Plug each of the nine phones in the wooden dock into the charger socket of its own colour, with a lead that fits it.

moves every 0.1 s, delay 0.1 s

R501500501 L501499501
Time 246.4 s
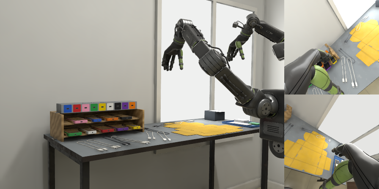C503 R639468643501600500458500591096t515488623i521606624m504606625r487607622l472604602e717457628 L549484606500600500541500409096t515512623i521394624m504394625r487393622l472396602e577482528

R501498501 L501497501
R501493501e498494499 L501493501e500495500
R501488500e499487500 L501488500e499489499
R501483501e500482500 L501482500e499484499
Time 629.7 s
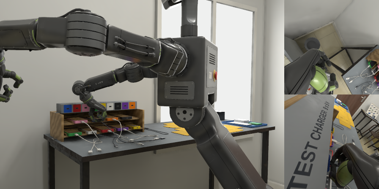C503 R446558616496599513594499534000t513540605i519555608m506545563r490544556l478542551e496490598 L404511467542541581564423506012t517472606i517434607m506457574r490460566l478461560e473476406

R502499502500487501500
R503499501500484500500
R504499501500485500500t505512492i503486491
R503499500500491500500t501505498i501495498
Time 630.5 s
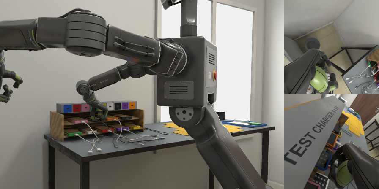C503 R447558616492599512583500555000t513537605i519557608m506545563r490544556l478542551e499484606 L404511467542541581564423506012t517472606i517434607m506457574r490460566l478461560e473476406

Rt504492501m500498507r500499503l501497504
Rt503496501i499503500m500499508r500499505l500499503
R502498501t502500501m500500506r500499503l501498503
R503494499500498500500m500501504r500497504l501498503
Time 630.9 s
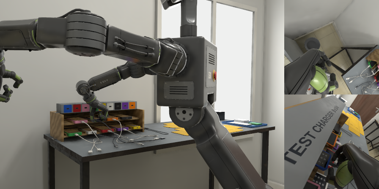C503 R447558616492599512583500555010t516529606i518565607m506543569r490542560l478540554e499485606 L404511467542541581564423506012t517472606i517434607m506457574r490460566l478461560e473476406

R505491496500497501500i500499500r500498504l501499503
R509491491500496501500m500500502
R512493487499495500500r500500502l500500501
R509495491r500500502l500500501
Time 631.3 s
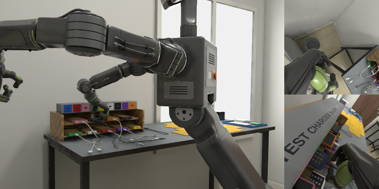C503 R449555613491599512580500560008t517531607i518564608m507543574r490540565l479539558e502480610 L404511467542541581564423506012t517472606i517434607m506457574r490460566l478461560e473476406

R504498497500499500500l500500501
hold
hold
hold
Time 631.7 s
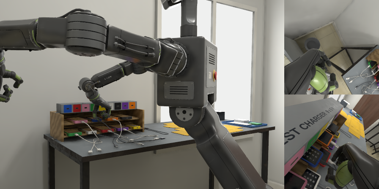C503 R450554611491599511579500561008t517531607i518564608m507543574r490540566l478539559e502479610 L404511467542541581564423506012t517472606i517434607m506457574r490460566l478461560e473476406

hold
R508496492
R514494484
R517491485499499501500
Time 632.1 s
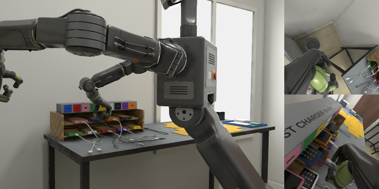C503 R452553609491599511579500561008t517531607i518564608m507543574r490540566l478539559e502479610 L404511467542541581564423506012t517472606i517434607m506457574r490460566l478461560e473476406

R519488492497496503500
R522483508492490508500
R524479524488485512500
R525475534486482514500
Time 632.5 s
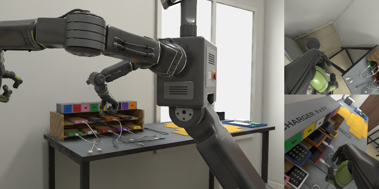C503 R461546610479598499569515571008t517531607i518564608m507543574r490540566l478539559e517470626 L404511467542541581564423506012t517472606i517434607m506457574r490460566l478461560e473476406

R526474536486480515500
R525474536486480515500
R524474537486481515500
R524474538486481515500
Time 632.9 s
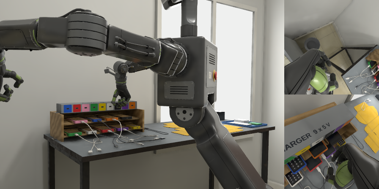C503 R471535625462587470538545581008t517531607i518564608m507543574r490540566l478539559e551469643 L404511467542541581564423506012t517472606i517434607m506457574r490460566l478461560e473476406

R524475539486481515500
R524476539486480515500
R523476538486480516500
R522477536487481515500
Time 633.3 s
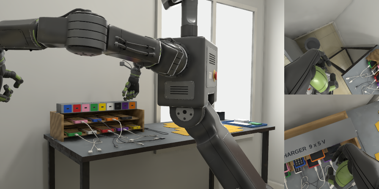C503 R480524639457570443506565576008t517531607i518564608m507543574r490540566l478539559e574475646 L404511467542541581564423506012t517472606i517434607m506457574r490460566l478461560e473476406

R520479534488482514500
R517482528489484512500
R514485522491487510500
R511487518494490508500
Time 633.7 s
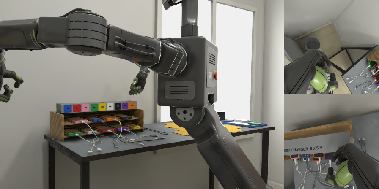C503 R488514653463547420472576559008t517531607i518564608m507543574r490540566l478539559e584479645 L404511467542541581564423506012t517472606i517434607m506457574r490460566l478461560e473476406

R509489514495492507500
R506493507497495504500
hold
hold
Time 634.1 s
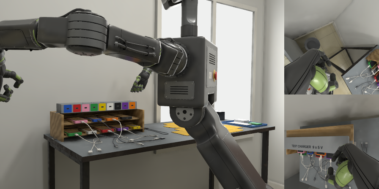C503 R491511657466541415463577552008t517531607i518564608m507543574r490540566l478539559e583479645 L404511467542541581564423506012t517472606i517434607m506457574r490460566l478461560e473476406

hold
hold
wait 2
R500500499
hold
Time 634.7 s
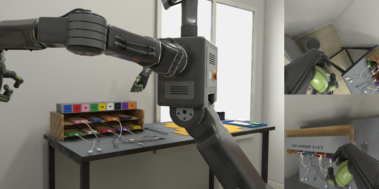C503 R491511657466541416463577552008t517531607i518564608m507543574r490540566l478539559e583479645 L404511467542541581564423506012t517472606i517434607m506457574r490460566l478461560e473476406

hold
hold
B500500497
B500501487
B500502472
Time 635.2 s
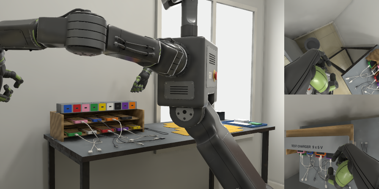C503 R491511657466541416463577553008t517531607i518564608m507543574r490540566l478539559e583479645 L404511468542541581564423506012t517472606i517434607m506457574r490460566l478461560e473476406

B500502458
B501503446
B501504438
R501499500 B500504432
